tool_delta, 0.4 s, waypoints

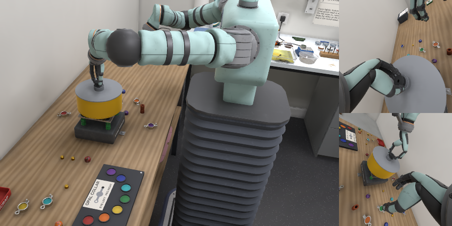R -89 569 1199, 0 100 0, -91 0 -41, 49, tips 13 8 105, 20 70 106, 5 71 105. L -223 593 1041, 6 99 -11, 55 -13 -83, 21, tips 12 -22 104, 22 -56 106, 5 -55 105. Base. Camera 822, 4 57 82, 100 -7 0

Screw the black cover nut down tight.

R500499500500501500501t500500500i500500500m500500500 L501500500500488603486t503476492i497516495m500511496 B500500500
